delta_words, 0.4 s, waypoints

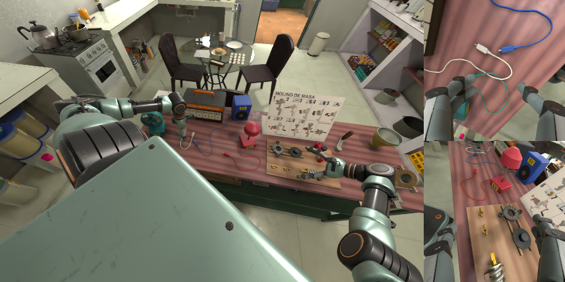R 449 626 292, -56 64 52, 45 -30 84, 126, tips 0 -75 146, 12 74 147, -12 74 147. L -167 651 497, -6 99 8, 27 10 -96, 71, tips 0 49 146, 12 -39 147, -12 -39 147. Base. Camera 772, 0 83 55, 100 0 0

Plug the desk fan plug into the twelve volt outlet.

R right 0 tipaway 0 L left 13 down 12 away 13 tipaway 1 cw 15 tipleft 3 close 29t500484500i500513500m500513500 B500500500
